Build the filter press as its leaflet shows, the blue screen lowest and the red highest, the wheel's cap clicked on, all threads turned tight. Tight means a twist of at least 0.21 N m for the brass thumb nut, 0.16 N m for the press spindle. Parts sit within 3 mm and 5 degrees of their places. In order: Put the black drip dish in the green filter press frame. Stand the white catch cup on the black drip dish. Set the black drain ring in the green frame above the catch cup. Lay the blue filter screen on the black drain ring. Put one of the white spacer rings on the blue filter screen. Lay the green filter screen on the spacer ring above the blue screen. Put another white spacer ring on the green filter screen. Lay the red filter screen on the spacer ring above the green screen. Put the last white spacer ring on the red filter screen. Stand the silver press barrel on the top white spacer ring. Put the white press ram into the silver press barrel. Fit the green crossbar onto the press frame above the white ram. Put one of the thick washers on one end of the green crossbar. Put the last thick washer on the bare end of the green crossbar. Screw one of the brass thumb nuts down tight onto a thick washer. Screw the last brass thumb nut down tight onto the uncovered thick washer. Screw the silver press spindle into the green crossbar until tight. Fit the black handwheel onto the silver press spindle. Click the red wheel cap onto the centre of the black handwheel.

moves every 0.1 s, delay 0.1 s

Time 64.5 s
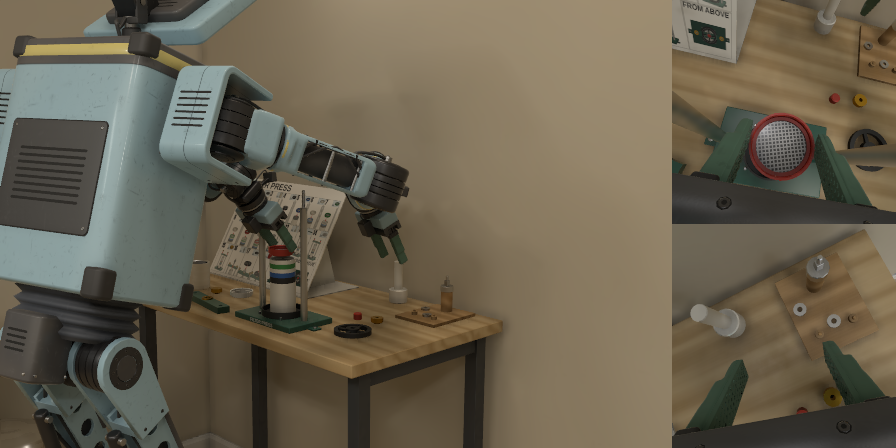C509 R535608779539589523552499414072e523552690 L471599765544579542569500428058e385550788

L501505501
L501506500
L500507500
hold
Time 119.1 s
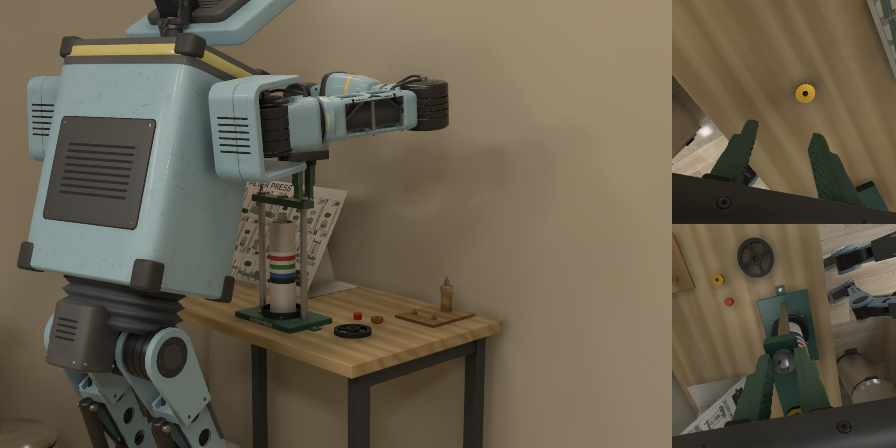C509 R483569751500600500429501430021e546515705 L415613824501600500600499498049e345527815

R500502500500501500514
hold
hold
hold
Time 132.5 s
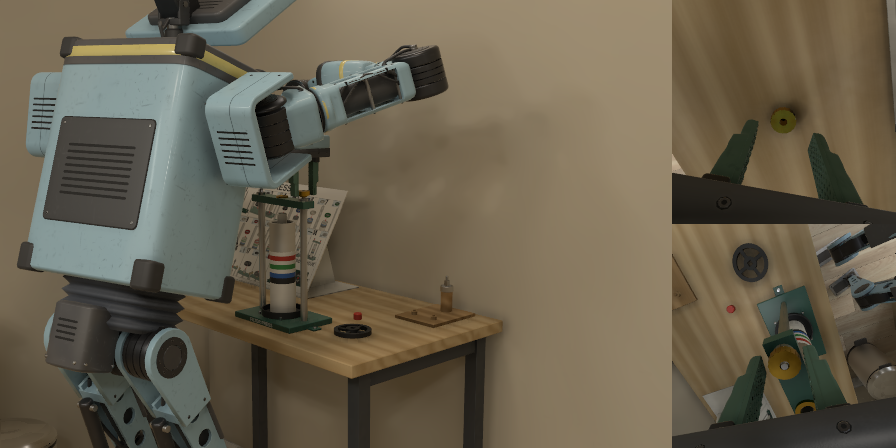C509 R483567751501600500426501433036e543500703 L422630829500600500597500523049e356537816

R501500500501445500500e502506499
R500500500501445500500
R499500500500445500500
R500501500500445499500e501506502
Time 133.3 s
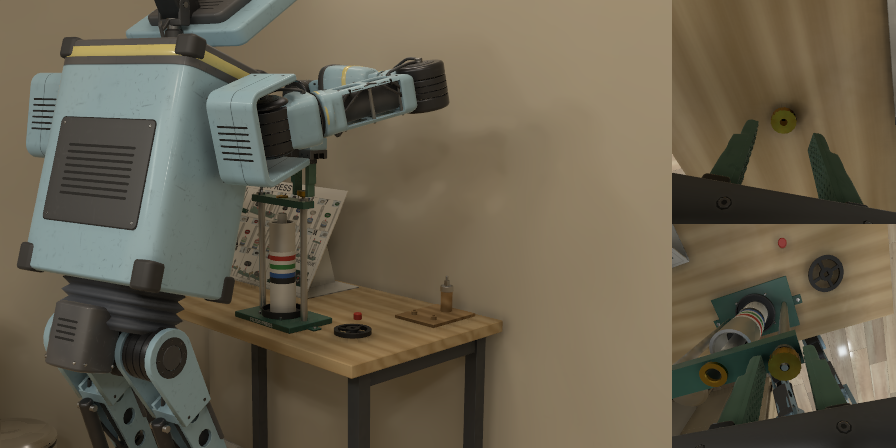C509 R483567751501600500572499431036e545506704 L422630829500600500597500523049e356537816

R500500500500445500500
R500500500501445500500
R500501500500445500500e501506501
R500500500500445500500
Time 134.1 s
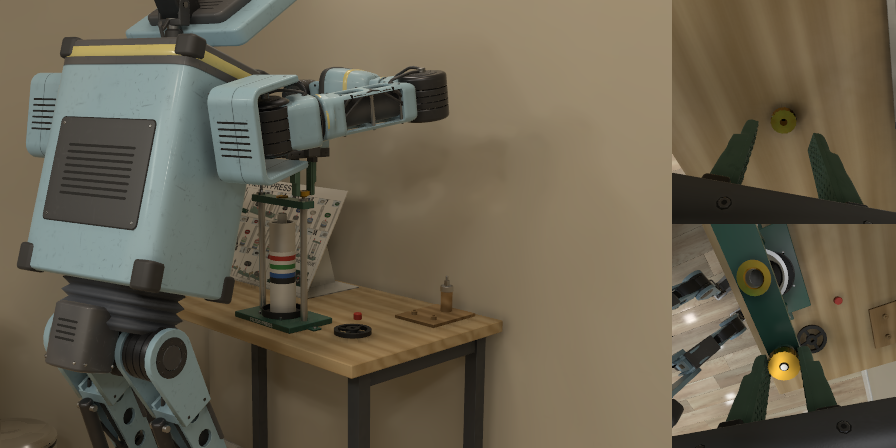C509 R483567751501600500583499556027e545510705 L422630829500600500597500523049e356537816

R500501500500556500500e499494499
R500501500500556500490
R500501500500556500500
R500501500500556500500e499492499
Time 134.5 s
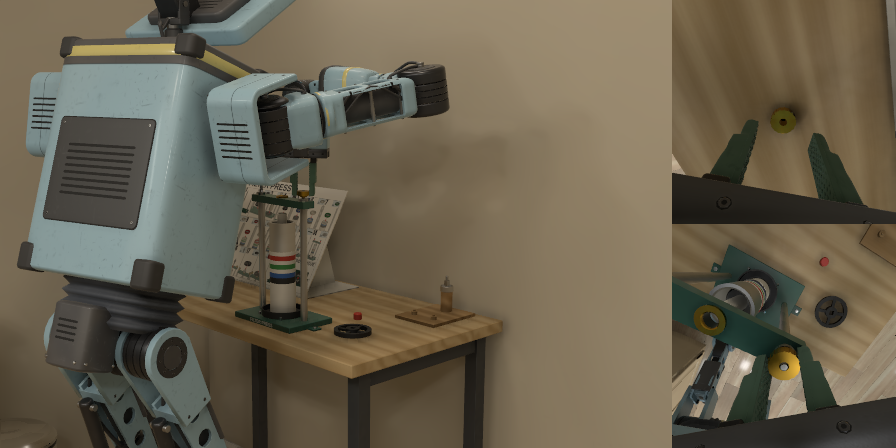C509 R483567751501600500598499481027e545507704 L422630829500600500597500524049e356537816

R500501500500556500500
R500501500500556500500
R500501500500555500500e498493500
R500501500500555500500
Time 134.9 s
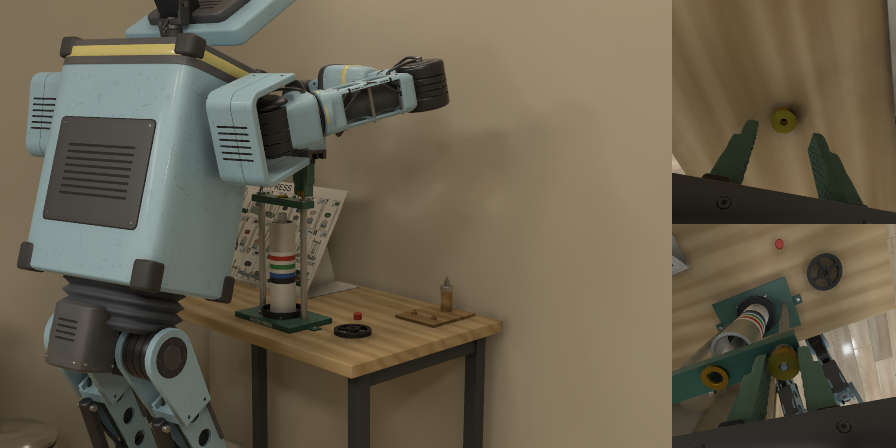C509 R483567751501600501552500414027e544505704 L422630829500600500597500523049e356537816

R500501500500556500500
R500501500500556500500e499493499
R500501501500555500500
R500501501500556500500
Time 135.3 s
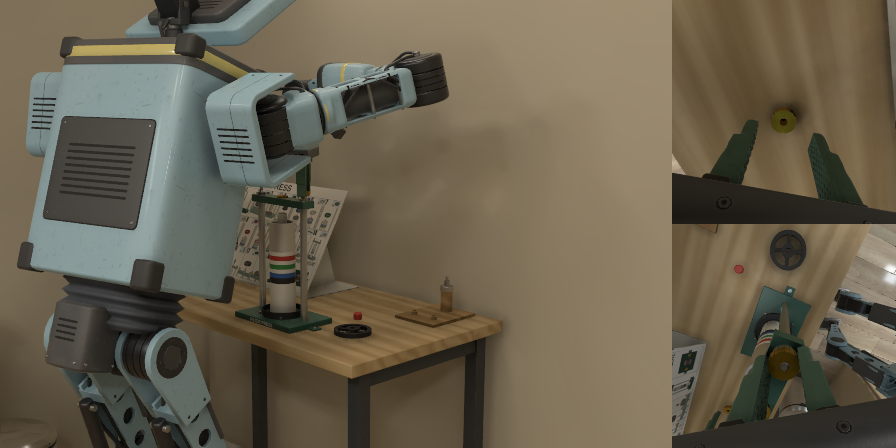C509 R483567751501600500472501404027e544502704 L422630829500600500597500523049e356537816

R500501501500556500500e498491499
R500501501500556500500
R500501501501556500500
R500501501501556500500e498493499
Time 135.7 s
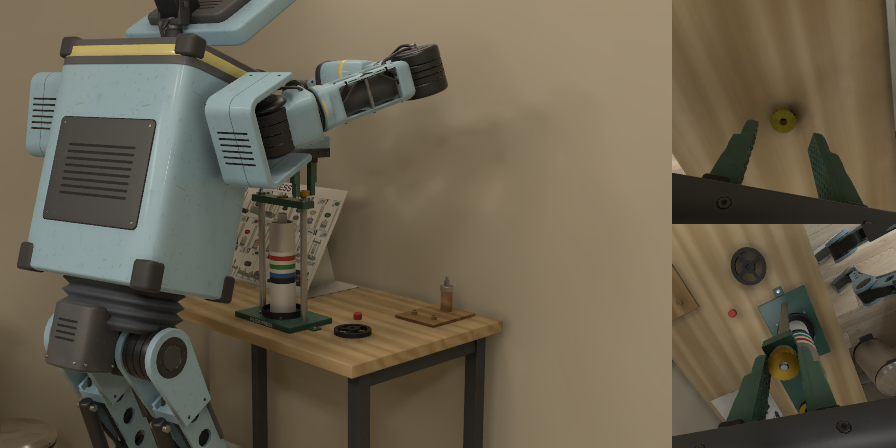C509 R483567751501600500410501456027e543498703 L422630829500600500597500524049e356537816

R500501501500556500500
R500501501500555500500e497489499
R500501501500556500500
R500501501501556500500
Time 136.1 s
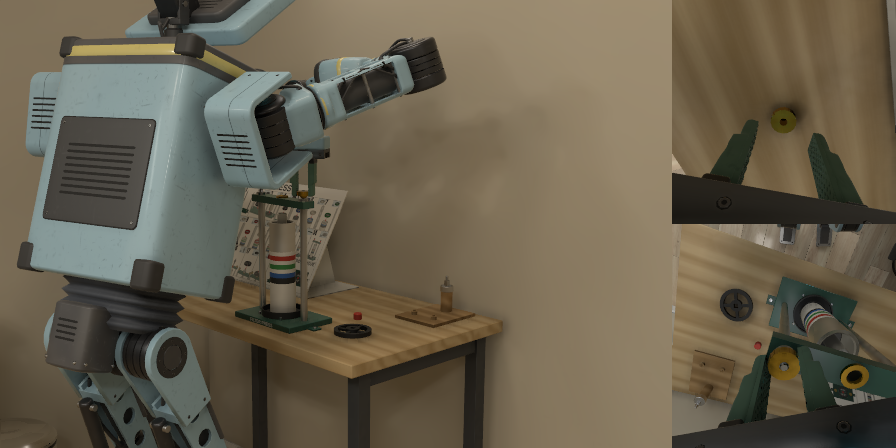C509 R483567751501600500407501536027e541495703 L422630829500600500597500523049e356537816

R500501501501556500500
R500501501500555500500e497489499
R500501501500555500500
R500501500500556500500
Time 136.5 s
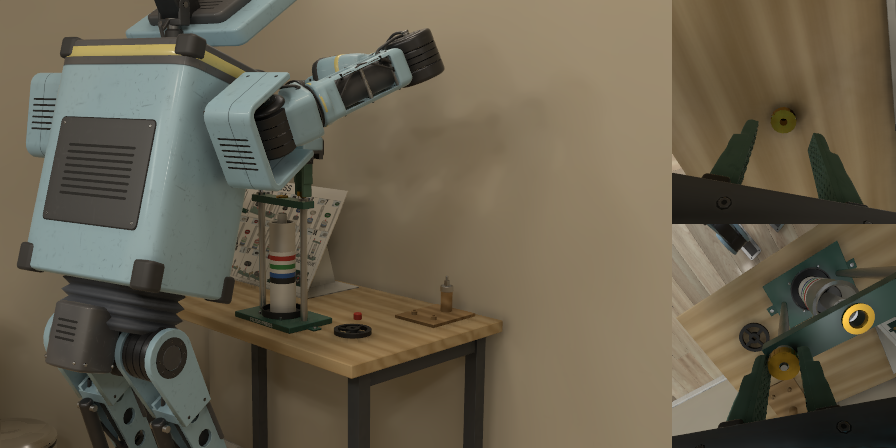C509 R483567751501600500463501593027e540491703 L422630829500600500597500524049e356537816

R501501500500552500500e494490500
R501501500500533500500
hold
hold
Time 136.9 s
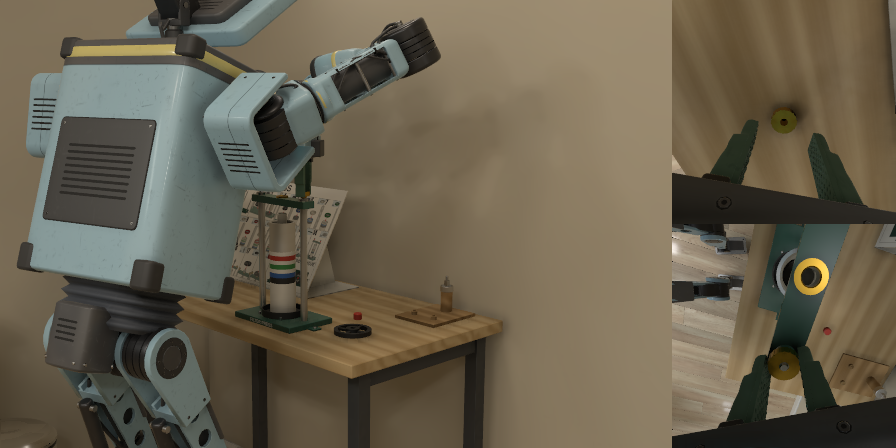C509 R483567751501600500531500595027e538487702 L422630829500600500597500523049e356537816

hold
R500501500500477500510
R501501500500454500500
R501500500500445500500e505511501
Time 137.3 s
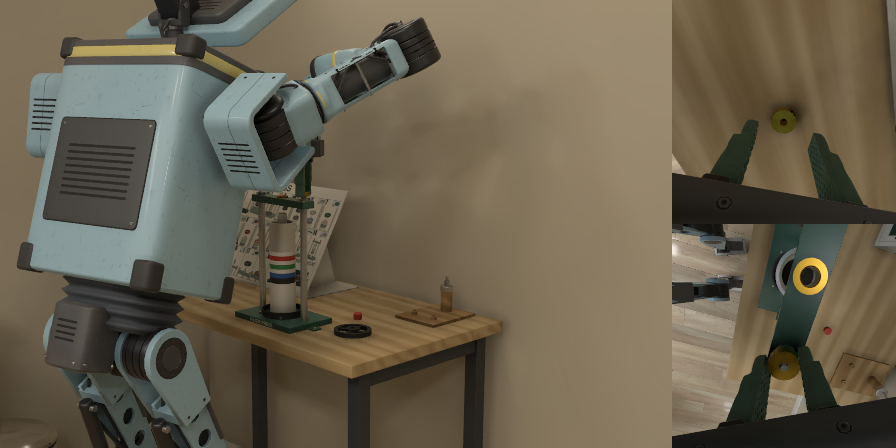C509 R483567751501600500521500598034e539488703 L422630829500600500597500523049e356537816

R500500500500444500500
R499500500501444500500e503507500
R500501500500444500500
R500499500500445500500
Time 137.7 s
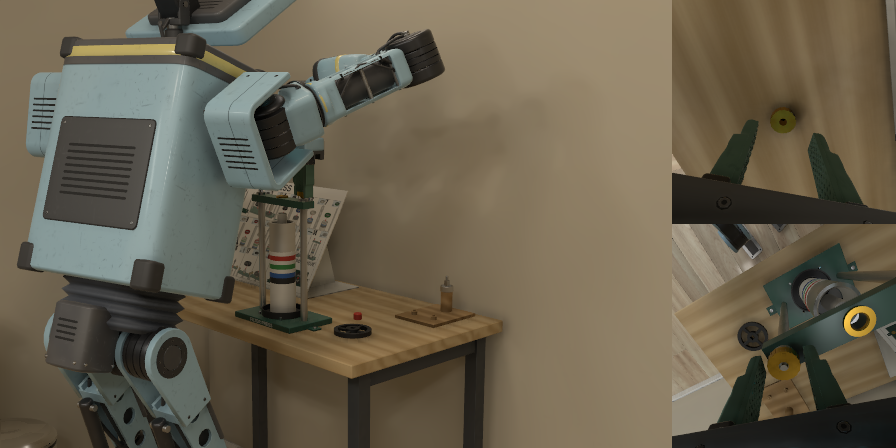C509 R483567751501600500442501581037e541492703 L422630829500600500597500523049e356537816

R500500500500445500500e504509500
R500500500500444500500
R500500500500444500500e502508501
R500500501500445500500
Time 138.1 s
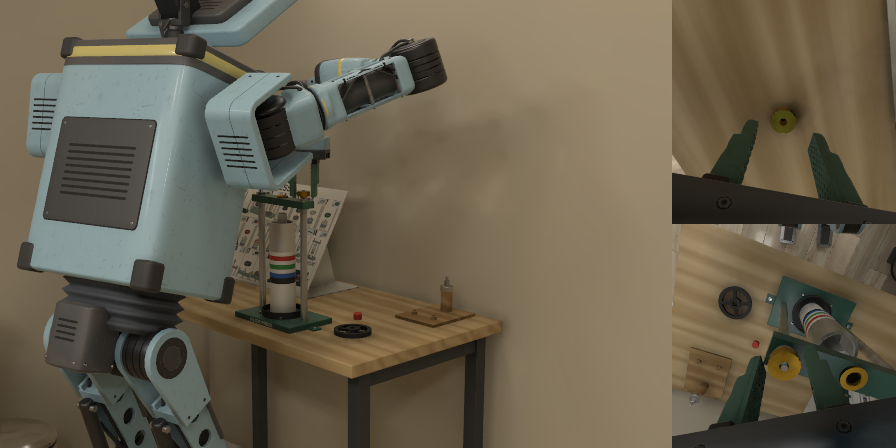C509 R483567751501600501401501512037e542496703 L422630829500600500597500523049e356537816

R500500501500445500500e502507501
R501501500500444500500
R501500500500444499500e502507501
R500500499500444499500
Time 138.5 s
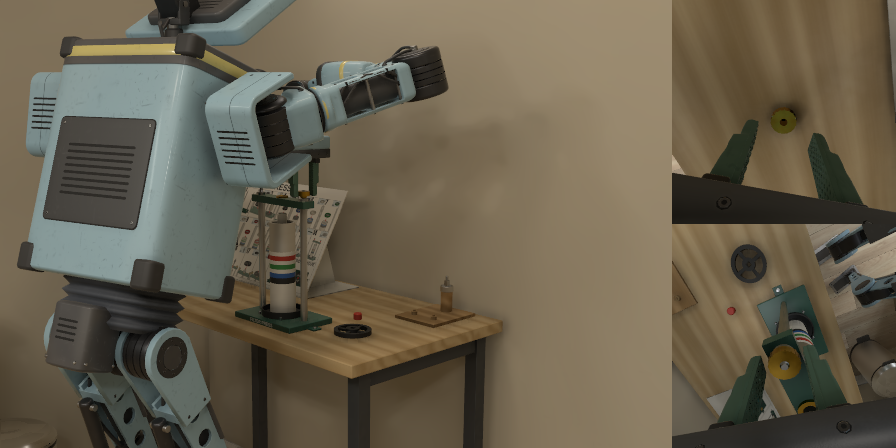C509 R483567751501600500424501435037e543500703 L422630829500600500597500523049e356537816

R499500500500444500500e501505501
R500500500500445500500
R500500500500445500500
R500501500500444500500e501506501
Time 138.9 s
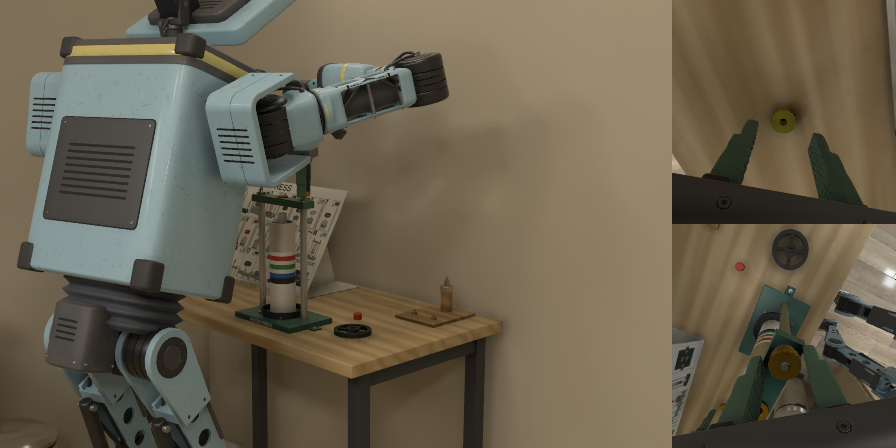C509 R483567751501600500496500400037e544503704 L422630829500600500597500524049e356537816

R500500501500444500500
R500500500500445500500
R500500500500445500500e501506501
R500500500500444500500
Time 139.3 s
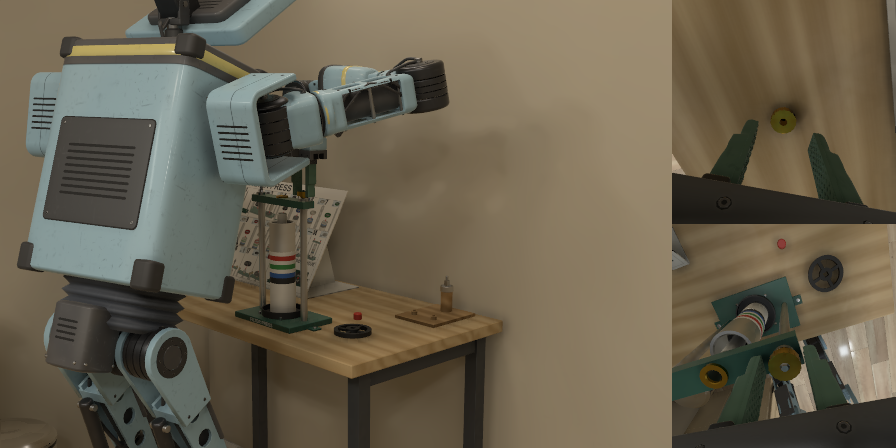C509 R483567751501600500571499429037e545506704 L422630829500600500597500523049e356537816

R499500500500444500500e501505501
R499500500500444500500
R500500500500445500500e501504500
R500501500500445500500
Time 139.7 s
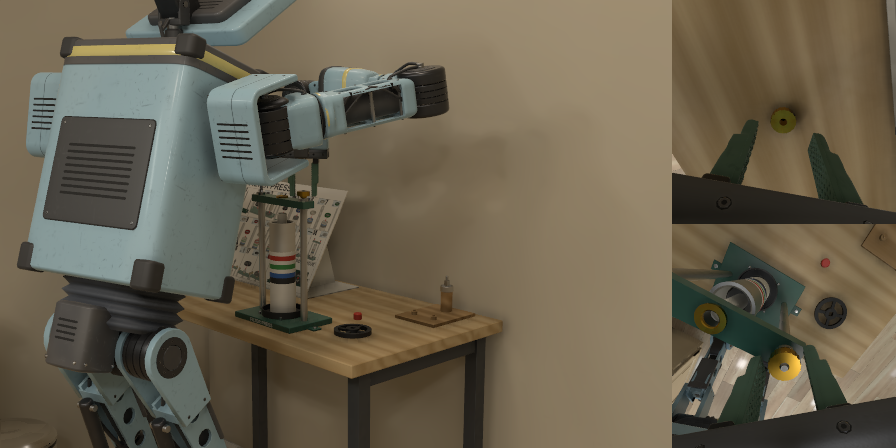C509 R483567751501600500600499505037e545508705 L422630829500600500597500523049e356537816

R500500500500452500483
R500500500500490500500e500499500
R500500500500532500500
R500500500500552500500
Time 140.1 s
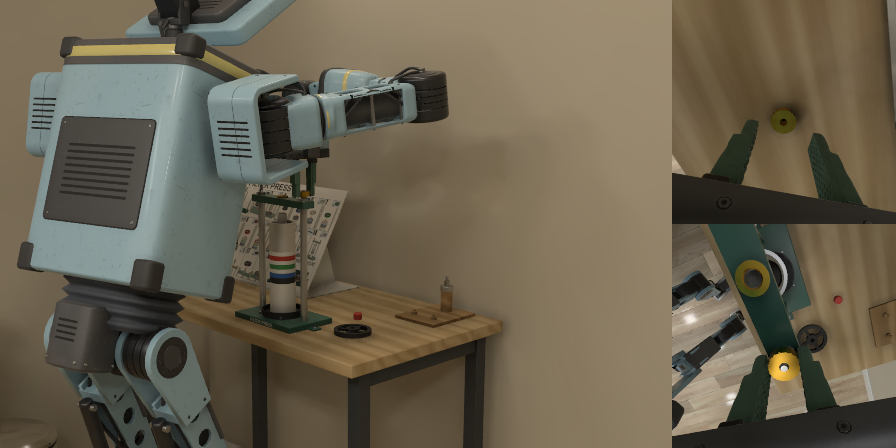C509 R483567751501600500583499556027e545510705 L422630829500600500597500523049e356537816

R500500500500555500500e500494498
R500500500500556500500
R500500500500556500490
R500500500500556500500e499495500
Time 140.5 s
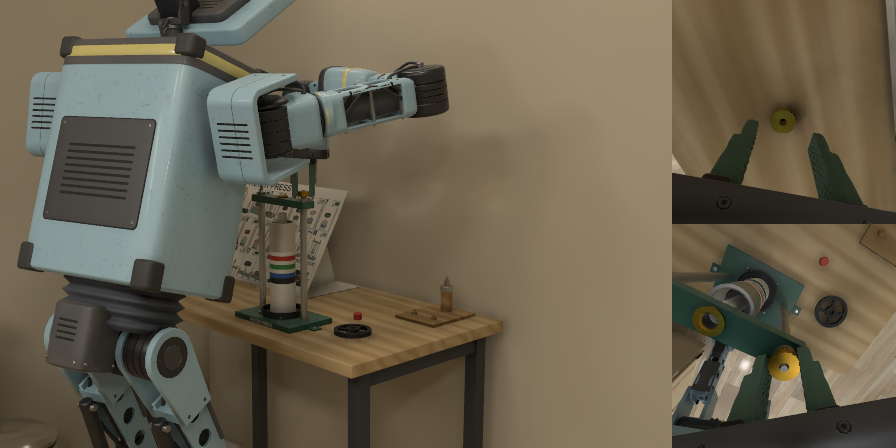C509 R483567751501600500598499480027e545507704 L422630829500600500597500524049e356537816

R500500500500556500500
R500500500500556500500e499493499
R500500500500555500500
R500500500500555500500e498491499
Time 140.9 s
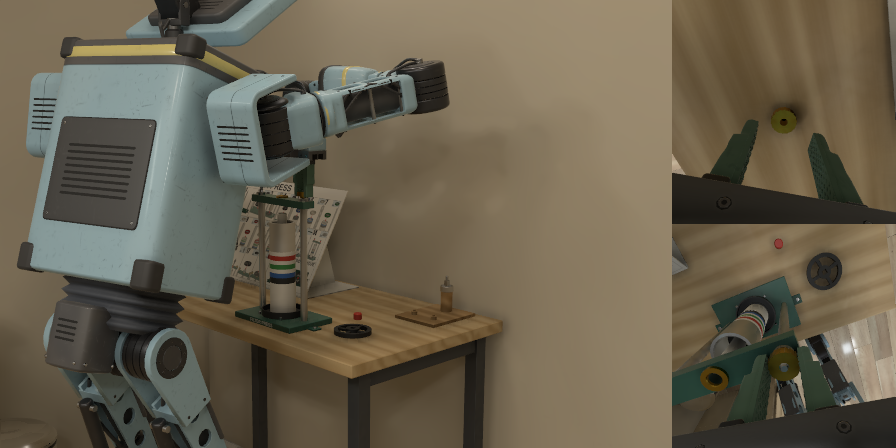C509 R483567751501600500551500414026e545505704 L422630829500600500597500523049e356537816

R500500500500556500500
R500500500500556500500
R500500501500556500500e498494500
R500500501500556500500
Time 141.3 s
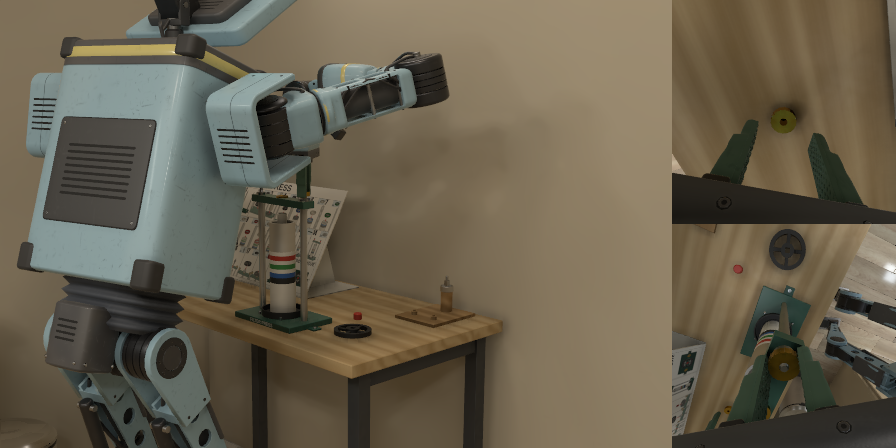C509 R483567751501600500472500404026e544502704 L422630829500600500597500523049e356537816

R500500501500556500500e497491500
R500500501500555500500
R500500501500555500500
R500500501500556500500e497492500
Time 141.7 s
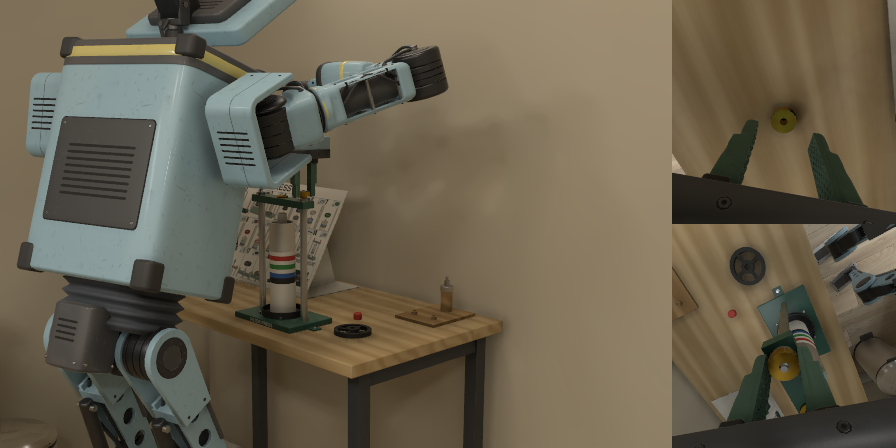C509 R483567751501600500410501456026e543499703 L422630829500600500597500523049e356537816

R500500501500556500500
R500500501500556500500e496490500
R500500501500556500500
R501500501500556500500e496491500
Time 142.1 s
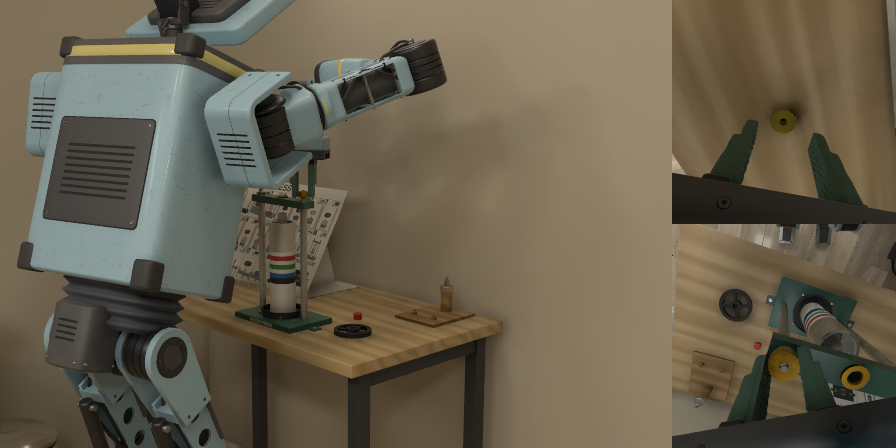C509 R483567751501600500407501537026e542495703 L422630829500600500597500524049e356537816

R501500501500556500500
R501500501500555500500e496489499
R501500501500555500500
R501500501500556500500
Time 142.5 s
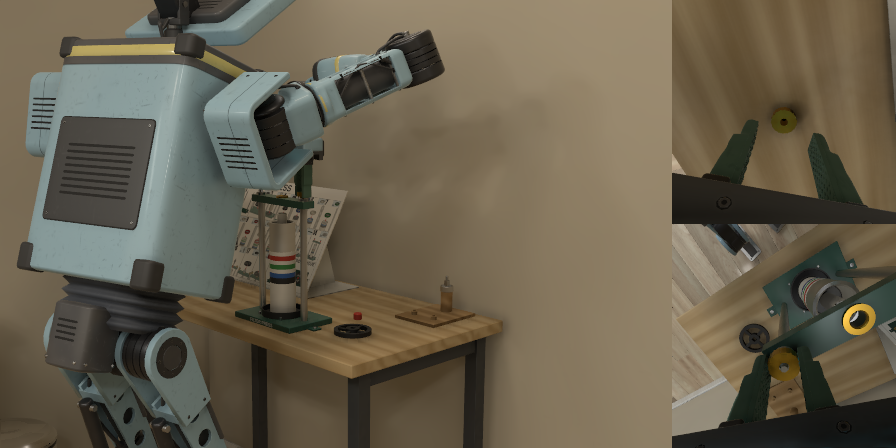C509 R483567751501600500464500593026e540491703 L422630829500600500597500523049e356537816

R501500500500553500500e494488499
R501500500500533500500
R501500500500512499500
hold
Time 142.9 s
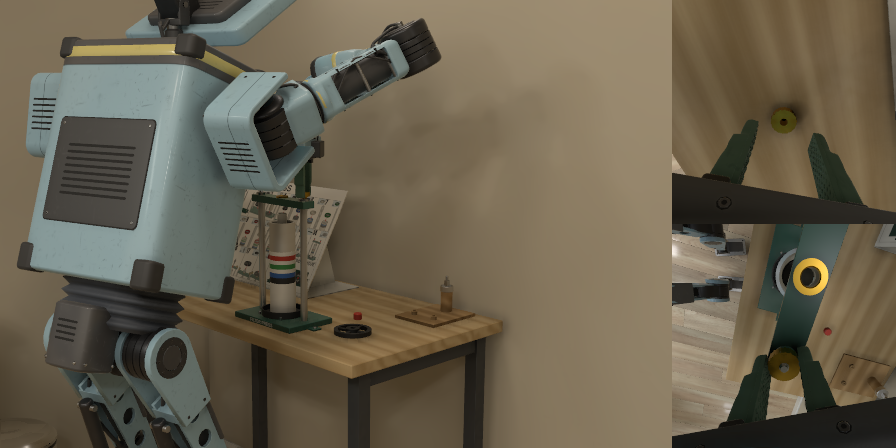C509 R483567751501600500532500595026e538487702 L422630829500600500597500523049e356537816

hold
R501500500500477500510
R501500500500454500500
R500501500500445500500e506511501
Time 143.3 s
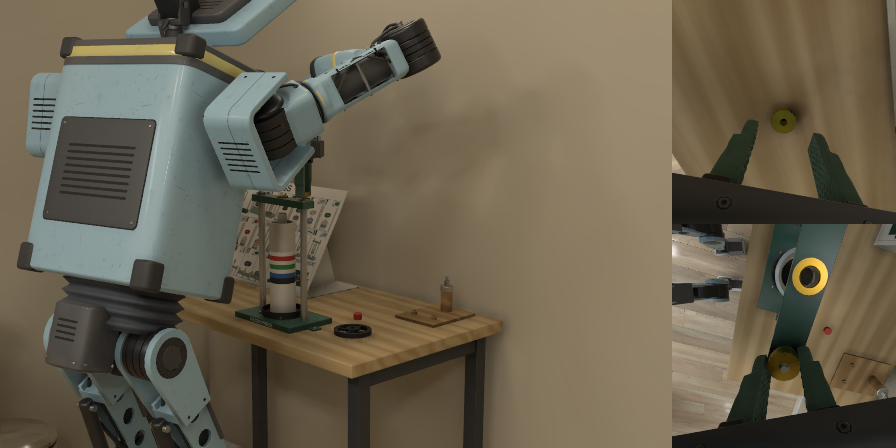C509 R483567751501600500521500598033e539488703 L422630829500600500597500523049e356537816

R500500500500444500500
R500500500500444500500e504509500
R500501500500444500500
R500500500500444500500
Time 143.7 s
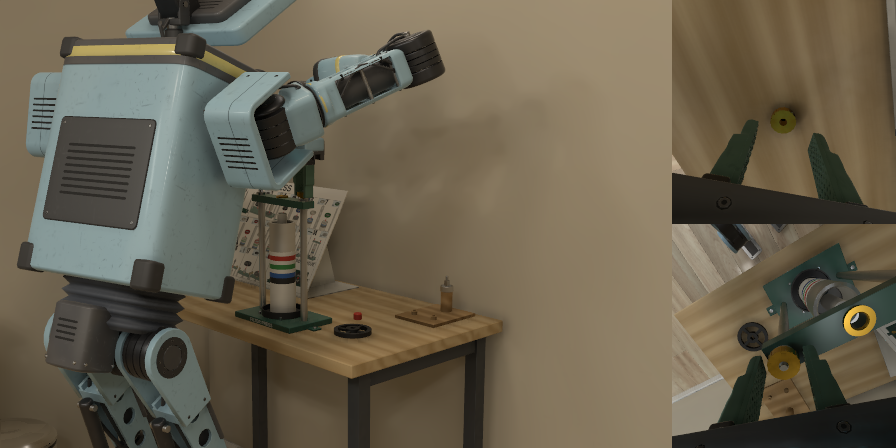C509 R484567751501600500443501582036e541493703 L422630829500600500597500524049e356537816

R500500500500445500500e502507501
R500500500500445500500
R500500500500444500500
R500501500500444500500e502507501
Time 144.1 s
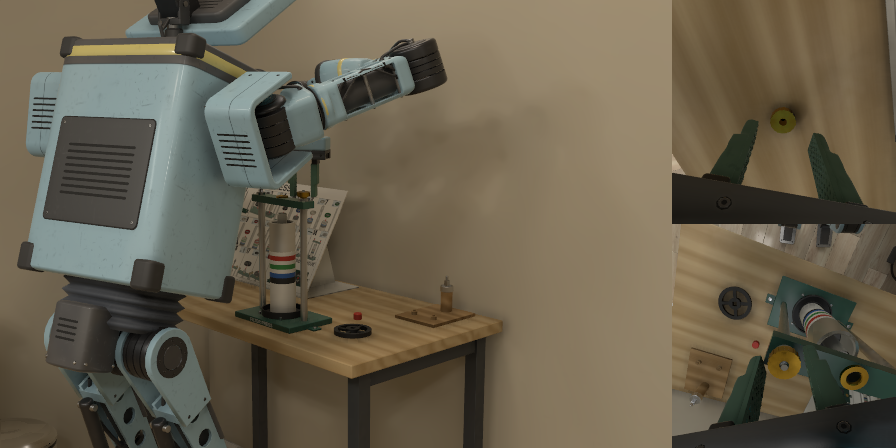C509 R483567751501600500401501513036e542496703 L422630829500600500597500524049e356537816

R500500500500444500500
R500499500500444499500
R500500500500445500500e502507501
R500501500500445500500
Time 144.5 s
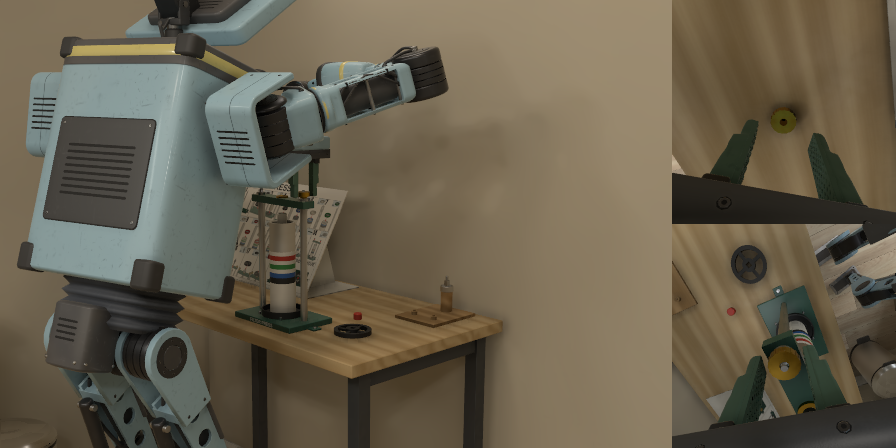C509 R483567751501600500424501435036e543500704 L422630829500600500597500523049e356537816

R500500500500445500500
R500499500500444500500e501504500
R500500500500444500500
R500500500501444500500
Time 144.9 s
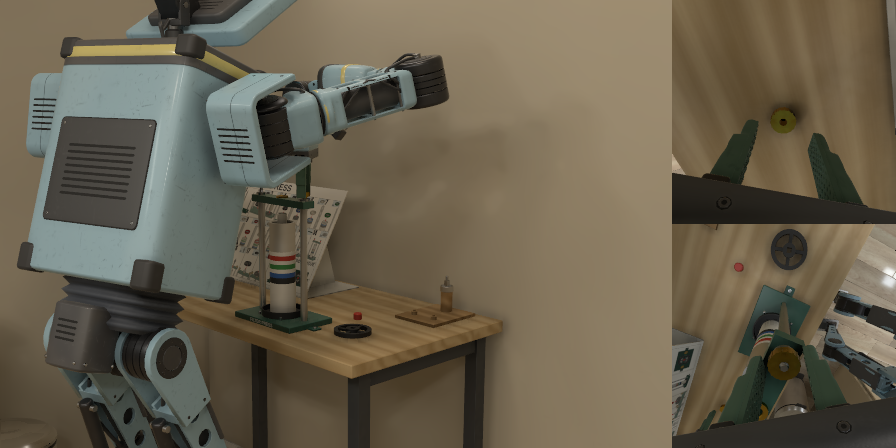C509 R483567751501600500496500400036e544503704 L422630829500600500597500524049e356537816

R500501500500444500500e502508501
R500500500500445500500
R500500500500445500500e500504501
R500500500500444500500
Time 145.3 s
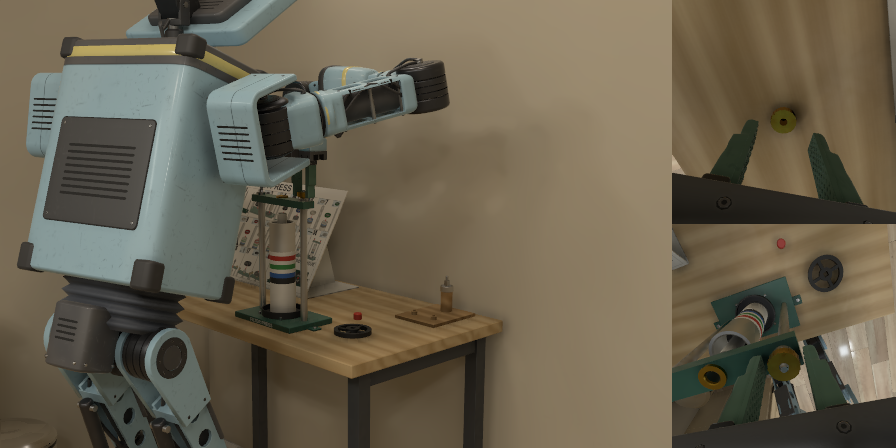C509 R483567751501600500571499429036e545506704 L422630829500600500597500523049e356537816

R500500500500444500500
R500501500500444500500e501505501
R500500501500444500500
R500500500500445500500
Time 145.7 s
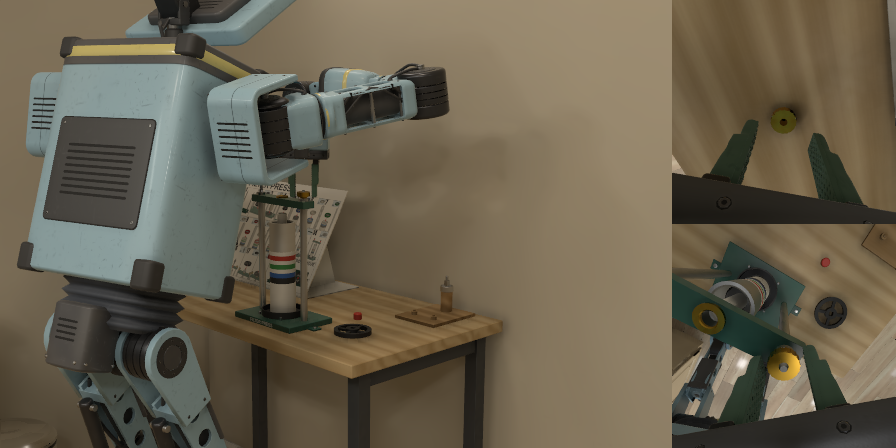C509 R483567751501600500600499505036e545508705 L422630829500600500597500523049e356537816

R500500500500452500483e500505501
R500500500500490500500
R500500500500532500500
R500500501501552500500e500493498
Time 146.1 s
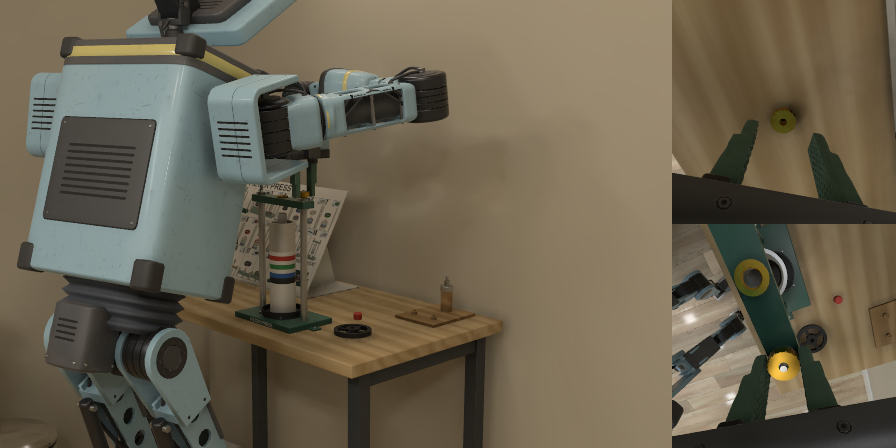C509 R483567751501600500583499556027e545510705 L422630829500600500597500524049e356537816

R500500500500556500500
R500500500500556500500
R500500500500556500490e499493499
R500500501500556500500
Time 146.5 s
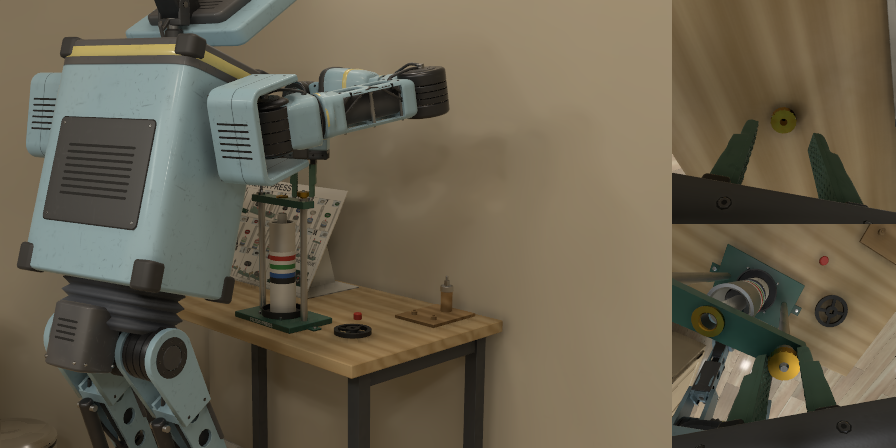C509 R483567751501600500598499480027e545508705 L422630829500600500597500523049e356537816

R500500501500556500500
R500500501500556500500e499493499
R500500500500555500500
R500500500500555500500
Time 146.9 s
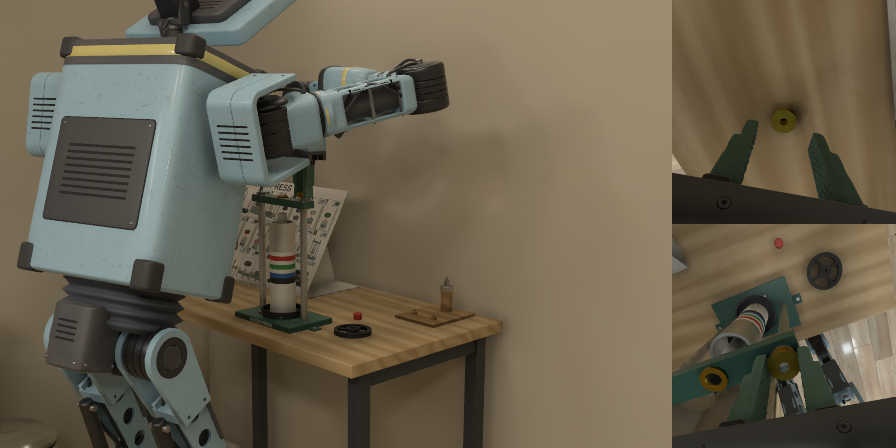C509 R483567751501600500551500414027e544505704 L422630829500600500597500523049e356537816

R500500500500556500500e498491499
R500500501500556500500
R500500501500556500500
R500500500500556500500
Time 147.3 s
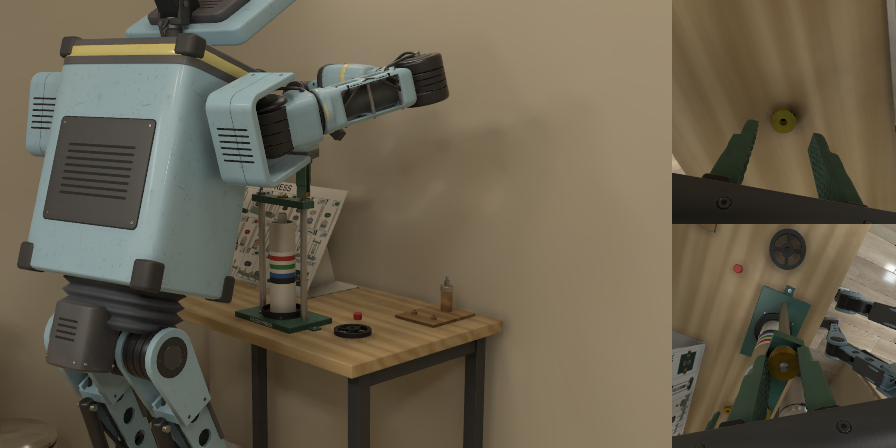C509 R483567751501600500472501404027e544502704 L422630829500600500597500524049e356537816

R500500500500556500500e498491499
R500500500500556500500
R500500500500555500500
R500500500500555500500e497490499
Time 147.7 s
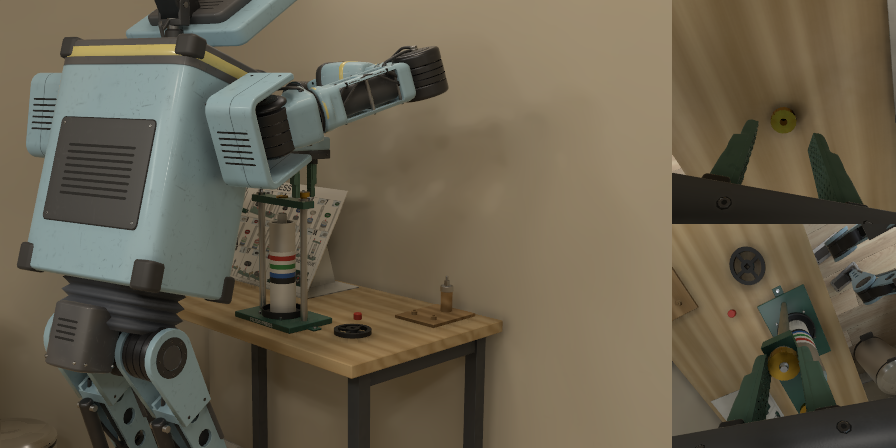C509 R483568751501600500410501456027e543499703 L422630829500600500597500523049e356537816

R500500500500556500500
R500500500500556500500
R500500500500556500500
R500500500500556500500e496490500
